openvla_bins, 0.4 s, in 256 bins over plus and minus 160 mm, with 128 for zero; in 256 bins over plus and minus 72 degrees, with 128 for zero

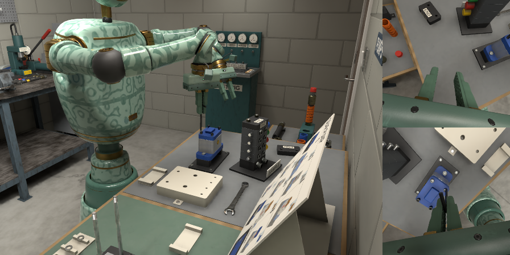R 33 -58 1010, 0 93 36, -91 15 -39, 4. L 157 -127 1264, 30 94 -17, -85 19 -49, 30. Base. Camera 506, 0 -93 -35

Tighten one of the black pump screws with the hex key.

128 128 128 127 46 98 0 128 128 128 128 128 128 69 128 128 128
